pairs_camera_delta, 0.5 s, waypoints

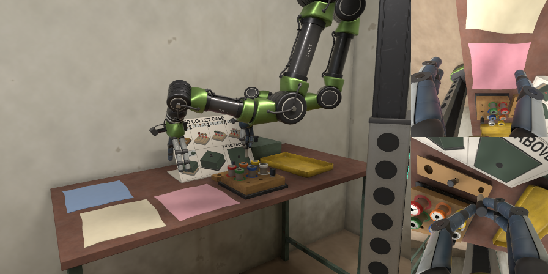R 195 39 1440, 4 98 20, 54 -19 82, 10, tips 0 -13 144, 12 14 146, -12 14 146. L -97 84 1017, 4 98 20, -40 -16 90, 126, tips 0 75 145, 12 -74 147, -12 -74 147. Base. Camera 474, -4 -98 -20

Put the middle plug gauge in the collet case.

R: position x=+22 y=+19 z=-202 rotation rx=-0.5 ry=-5.4 rz=-1.2 grip=-10 thumb thumb_x=+0 thumb_y=+9 thumb_z=-3 index index_x=+0 index_y=-8 index_z=-3 middle middle_x=+0 middle_y=-9 middle_z=-3 | L: position x=+0 y=+0 z=+0 | base forward=+0 left=+0 turn_left=+0.0
